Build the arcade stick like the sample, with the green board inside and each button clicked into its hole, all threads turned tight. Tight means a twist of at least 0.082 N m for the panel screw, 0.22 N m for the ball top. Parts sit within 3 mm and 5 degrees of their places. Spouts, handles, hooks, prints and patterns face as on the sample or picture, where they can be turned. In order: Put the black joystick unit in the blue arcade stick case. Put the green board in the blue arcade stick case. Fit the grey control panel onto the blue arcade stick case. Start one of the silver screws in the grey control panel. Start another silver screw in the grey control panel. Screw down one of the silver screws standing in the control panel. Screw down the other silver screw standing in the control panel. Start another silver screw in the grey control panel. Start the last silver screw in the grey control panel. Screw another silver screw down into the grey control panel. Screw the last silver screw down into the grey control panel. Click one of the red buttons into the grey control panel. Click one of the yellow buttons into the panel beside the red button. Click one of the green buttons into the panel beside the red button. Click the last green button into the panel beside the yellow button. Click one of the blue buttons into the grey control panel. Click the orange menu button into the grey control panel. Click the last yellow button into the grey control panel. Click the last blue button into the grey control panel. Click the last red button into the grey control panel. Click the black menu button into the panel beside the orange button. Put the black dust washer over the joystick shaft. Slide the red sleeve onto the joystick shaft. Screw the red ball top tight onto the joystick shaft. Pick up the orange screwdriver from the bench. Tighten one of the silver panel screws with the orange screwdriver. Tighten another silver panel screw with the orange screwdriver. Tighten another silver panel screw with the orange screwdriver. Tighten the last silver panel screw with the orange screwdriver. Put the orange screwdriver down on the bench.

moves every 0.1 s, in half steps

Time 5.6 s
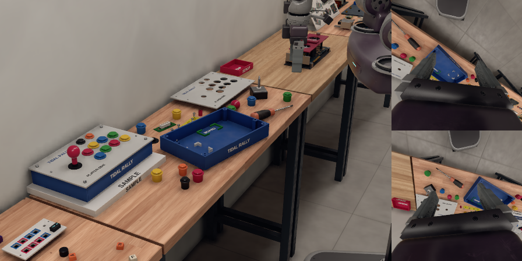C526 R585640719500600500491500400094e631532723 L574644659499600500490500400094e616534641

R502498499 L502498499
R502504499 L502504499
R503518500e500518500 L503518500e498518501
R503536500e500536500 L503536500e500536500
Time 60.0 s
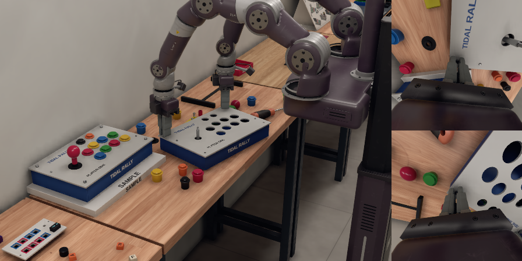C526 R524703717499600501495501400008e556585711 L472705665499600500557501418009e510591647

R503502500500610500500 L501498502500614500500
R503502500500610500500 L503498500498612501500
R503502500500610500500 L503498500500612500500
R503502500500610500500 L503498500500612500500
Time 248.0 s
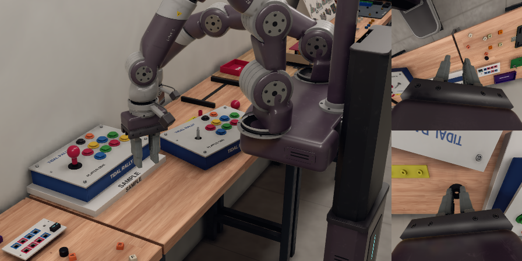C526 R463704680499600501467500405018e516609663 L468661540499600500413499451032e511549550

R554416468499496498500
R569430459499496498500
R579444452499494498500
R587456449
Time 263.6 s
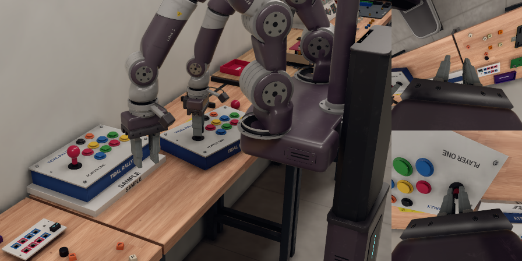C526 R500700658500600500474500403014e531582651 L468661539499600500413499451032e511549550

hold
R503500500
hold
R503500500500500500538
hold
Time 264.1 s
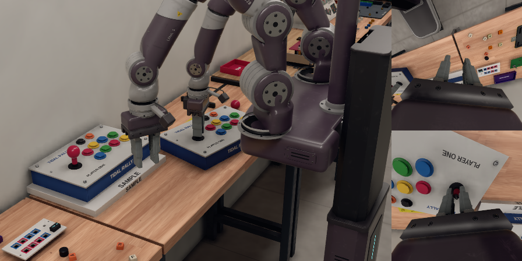C526 R500700658500600500474500403032e531582651 L468661539499600500413499451032e511549550

hold
hold
R503494500
R503480500
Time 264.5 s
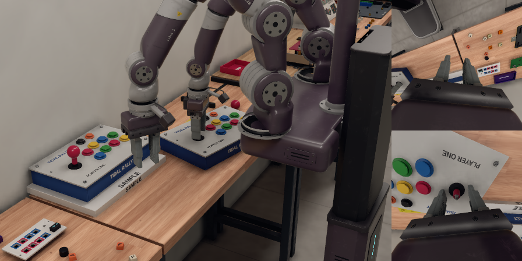C526 R500700658500600500474500403052e531582651 L468661539499600500413499451032e511549550

R503460500500498500500
R504438505500488500500
R508424514500478500500
R517426540500470500500
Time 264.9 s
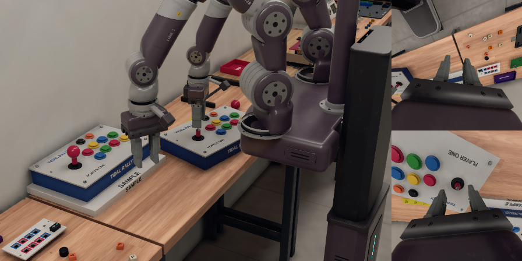C526 R500688659499600500482500402052e537573651 L468661539499600500413499451032e511549550

R528436569500466500500
R537466592500466500500
R544498604502466499500
R546520607502464499500
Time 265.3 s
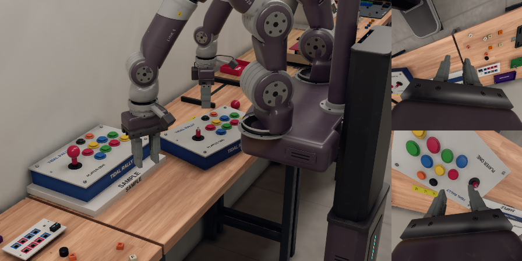C526 R507681676499600500506500400052e544568659 L468660539499600500413499451032e511549550

R547528605502464499500
R547532605502464499500
R547532605502464499500
R547530605502464499500
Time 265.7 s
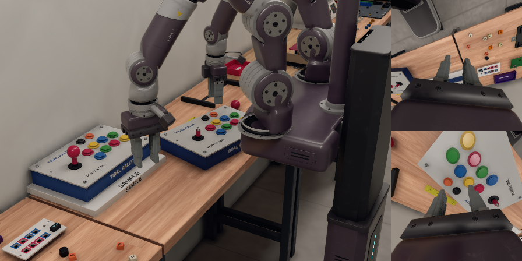C526 R516687698500600499532499405052e546574673 L468660540499600500413499451032e511549550

R547530605503466500500
R547532605503466500500
R548532603503464500500
R547532605503464500500
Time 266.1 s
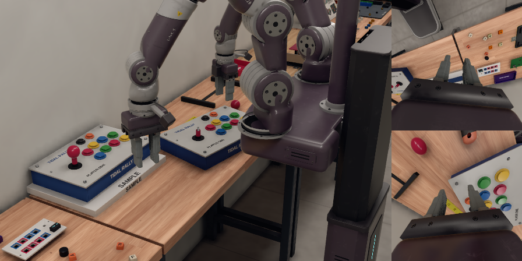C526 R525694720499600499555500417052e551582687 L468660540499600500413499451032e511549550

R545532603503466500500
R545534603504466499500
R544538597504464499500
R535540576502468499500
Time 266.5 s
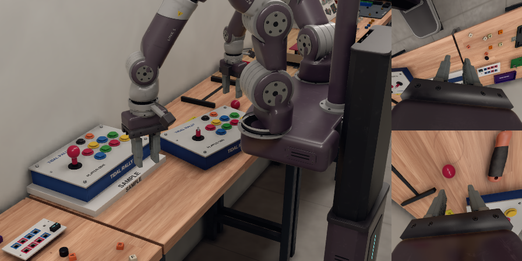C526 R533701741500600500574500433052e556594700 L468660540499600500413499451032e511549550

R525536551502474499500
R513522525503484500500
hold
hold
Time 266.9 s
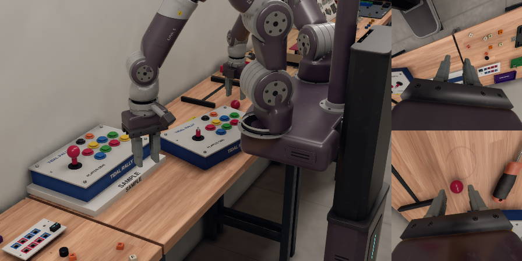C526 R536706748500600500582500443052e558601704 L468660540499600500413499451032e511549550

hold
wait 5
R500498497
hold
hold
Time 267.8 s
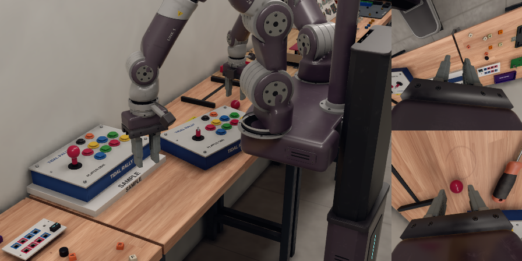C526 R536706748500600500582500443052e557601704 L468660540499600500413499451032e511549550

hold
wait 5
R500510500
R498524501
R500534500
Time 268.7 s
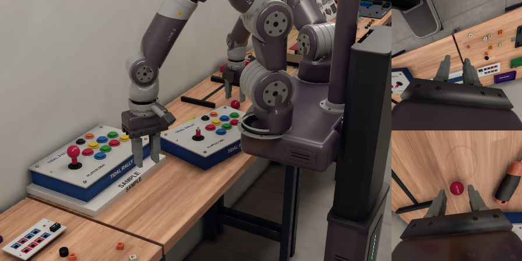C526 R536709749500600500582500443052e557603704 L468660540499600500413499451032e511549550

R500534500
R502528499
R502520499
R502512496
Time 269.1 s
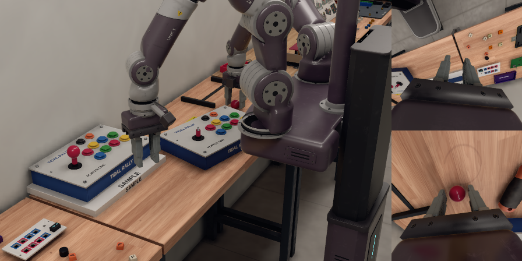C526 R536715749500600500582500443052e557608705 L468660540499600500413499451032e511549550

R500506497
R502502499
hold
R502498499
hold
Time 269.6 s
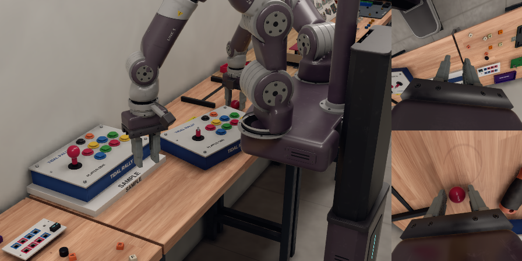C526 R536716749500600500582500443052e557609706 L468660540499600500413499451032e511549550

R500498497500500500460
R500498497500500500460
R502498499500500500463
hold
R502496499
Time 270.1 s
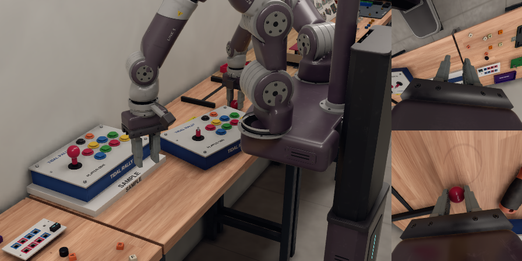C526 R536716749500600500582500443035e557609706 L468660540499600500413499451032e511549550

R502482499500498500500
R499464496500494500500
R494442482500486500500
R486430463500480500500
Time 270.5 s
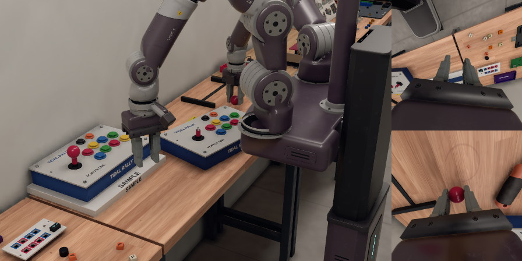C526 R535709747500600500585500447035e557603704 L468660540499600500413499451032e511549550

R475430439500476500500
R468442419499476498500
R463456408499476498500
R461468402497476500500
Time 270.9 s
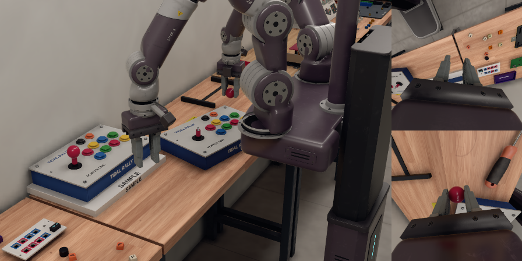C526 R529697732500600501593500462035e553588694 L468660540499600500413499451032e511549550

R463474401498476501500
R461476402498476501500
R461476399497476500500
R461478399497476500500
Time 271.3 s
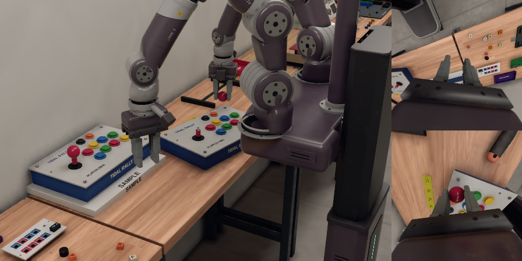C526 R521693711500600501598500479035e548580682 L468660540499600500413499451032e511549550

R460478401498476501500
R461478399498476501500
R461476402498476501500
R461476402497476500500
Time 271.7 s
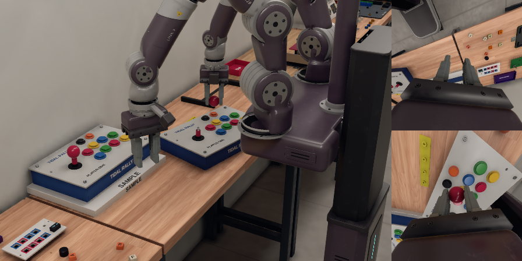C526 R513688691500600501600500496035e544574669 L468660540499600500413499451032e511549550

R461478399497476500500
R461478399498476501500
R461482402498476501500
R464486407498476501500
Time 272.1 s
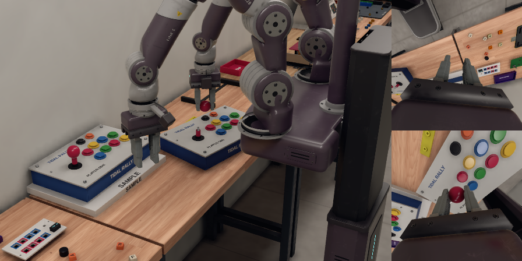C526 R504684670500600501599500514035e540570656 L468660540499600500413499451032e511549550

R472498424498478501500
R480508445497482500500e490512473 Le500498500
R490508473
R497502492
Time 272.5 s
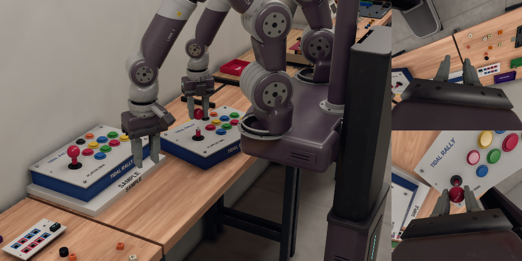C526 R500685658501600501597499526035e538572650 L468661539499600500413499451032e511549550

hold
hold
hold
hold
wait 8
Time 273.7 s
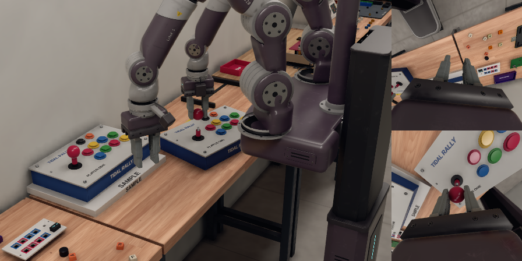C526 R500685658500600500597500526035e538572650 L468660539499600500413499451032e511549550

R504506502
R504516502500498503500
R504522502
R504522499
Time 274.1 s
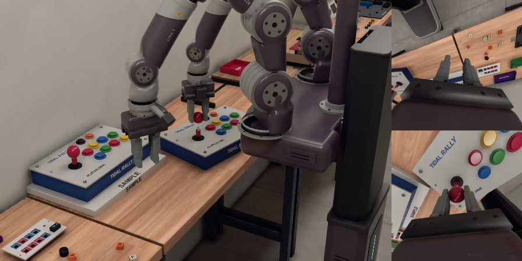C526 R500689658499600500596501526035e537573650 L468660539499600500413499451032e511549550

R504518499
R503512500
R503508500
R503506500
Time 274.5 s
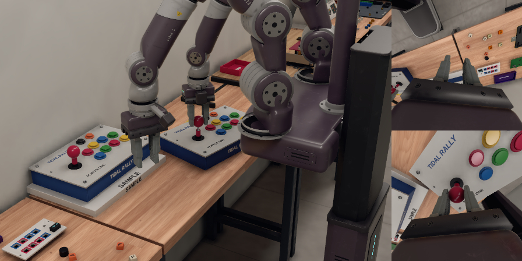C526 R500692658499600500596501526035e535576651 L468660539499600500413499451032e511549550

hold
R503502500
R503502500
R503504500
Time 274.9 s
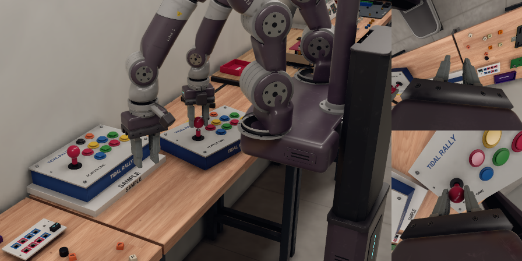C526 R500692658499600500596501526035e535576651 L468660539499600500413499451032e511549550

hold
hold
hold
R503502500
R503506500500508500500
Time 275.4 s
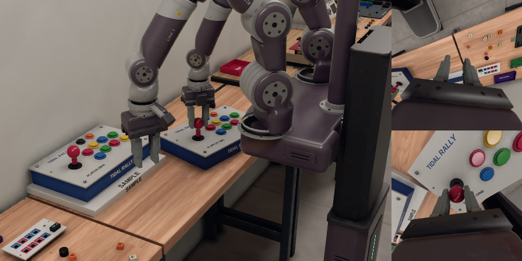C526 R500693658499600500597501526035e535577651 L468660539499600500413499451032e511549550

R504506502500546500500
R504502499500588500500
R504502499500608500500
R503502500500612500500
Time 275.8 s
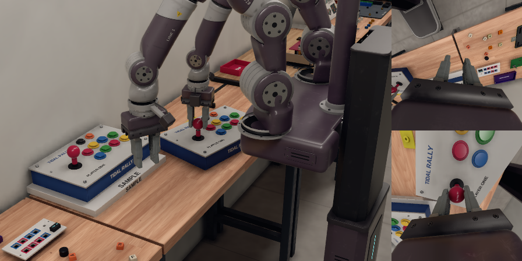C526 R500693658500600501594501465035e534577651 L468661539499600500413499451032e511549550

R504502502498614501500
R506502501500614500500
R504502499500614500500
R503502500500612500500
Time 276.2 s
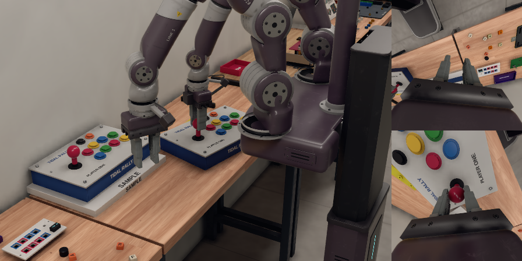C526 R500693658500600501538501408035e534577651 L468661539499600500413499451032e511549550

R504502502500612500500
R506502501500614500500
R506502501501614502500
R504502502500614500500
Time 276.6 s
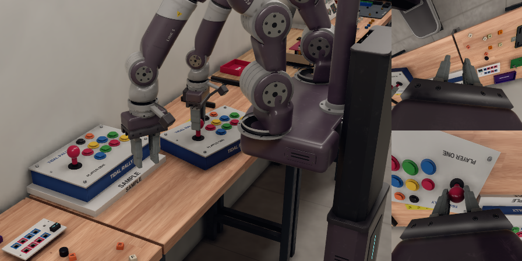C526 R500693658500600501459500409035e534577651 L468661539499600500413499451032e511549550

R504502502500614500500
R506502501500612500500
R504502499500612500500
R504502499500614500500
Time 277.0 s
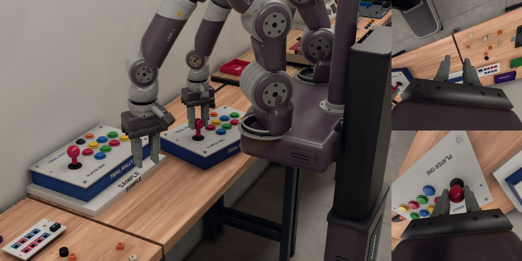C526 R500693658500600500405500468035e534577651 L468661539499600500413499451032e511549550

R506502501500614500500
R506502501500614500500
R506502501500614500500
R504502502500614500500
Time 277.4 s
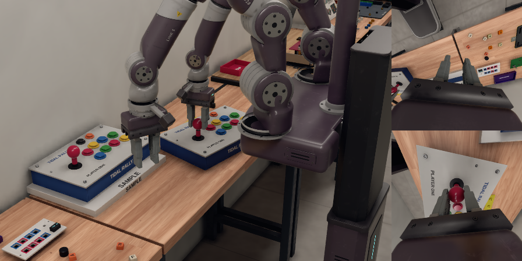C526 R500694658500600500412500548035e534577651 L468661539499600500413499451032e511549550

R504502502500612500500
R504502502500612500500e504506499 Le500498500
R506502501500614500500
R506502501500606500500
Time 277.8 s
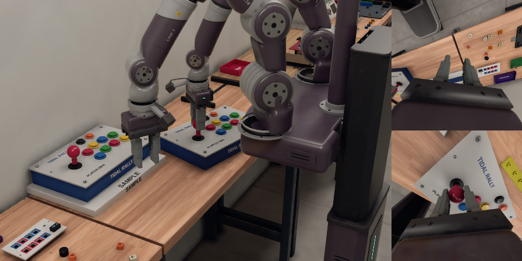C526 R500694658500600500474500597035e534578651 L468661539499600500413499451032e511549550

R506502501500568500500
hold
R504502499500506500500
hold
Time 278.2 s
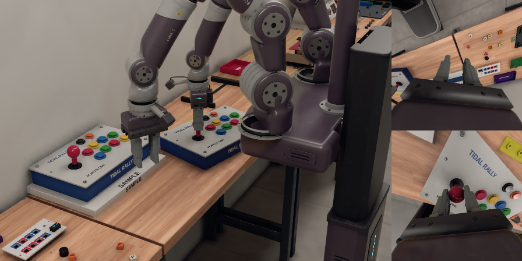C526 R500694658500600500495500600035e534578651 L468661539499600500413499451032e511549550

hold
R506502501500454500510
R506502501500408500500
R503502500500390500500
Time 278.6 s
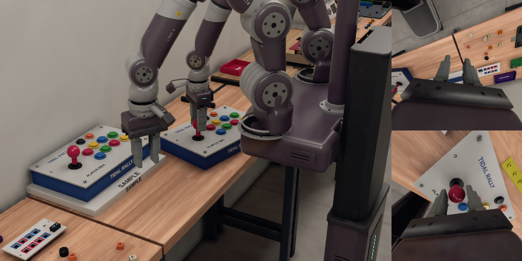C526 R500694658500600500454500589045e534578651 L468661539499600500413499451032e511549550

R503500500500390500500
R503498500500388500500
R503498500500388500500
R503498500500388500500
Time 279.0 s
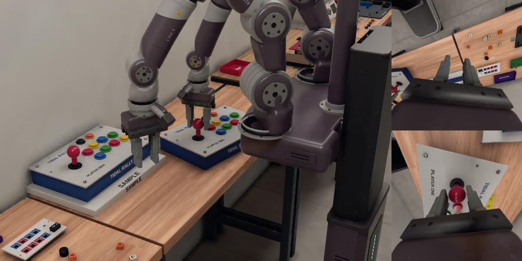C526 R500694658500600500404500528045e534578651 L468660539499600500413499451032e511549550

R503498500500388500500
R501498502500388500500
R500498500500388500500
R503498500500390500500
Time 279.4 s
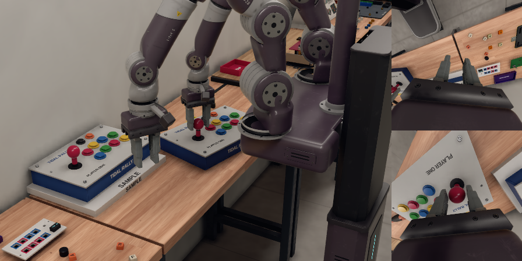C526 R500694658500600501414500448045e534578651 L468660539499600500413499451032e511549550

R503498500500390500500
R503498500500388500500
R503498500500388500500
R503498500500388500500
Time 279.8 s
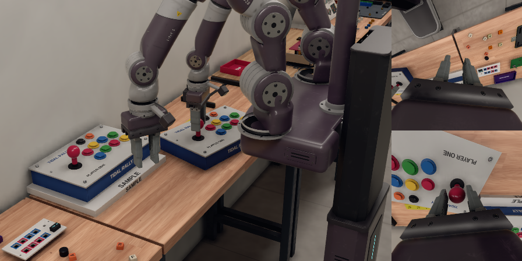C526 R500694658500600501479500402045e534577651 L468660539499600500413499451032e511549550

R503498500500388500500
R503500500500388500500
R503500500500390500500
R503498500500390500500
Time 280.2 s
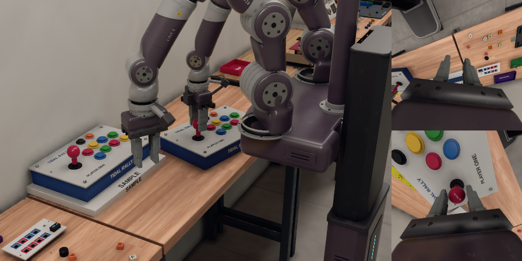C526 R500694658500600500557500418045e534577651 L468660539499600500413499451032e511549550

R503498500500388500500
R503498500501388502500
R503498500501388502500
R502498499500388500500
